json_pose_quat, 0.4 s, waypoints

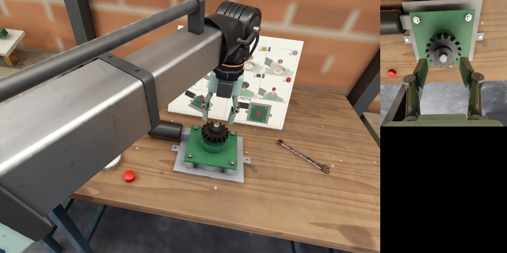R 774 31 157, 0 0 -100, 51 -86 0, 54. Base. Camera 384 -172 512, 59 44 -68, 64 -76 6
{"arm": {"position": [0.774, 0.031, 0.157], "rotation": [0.001, 0.964, 0.266, -0.001], "gripper": 0.054}, "base": [0.000, 0.000, 0.000]}

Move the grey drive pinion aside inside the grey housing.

{"arm": {"position": [0.774, 0.031, 0.125], "rotation": [0.002, 0.964, 0.266, 0.000]}}
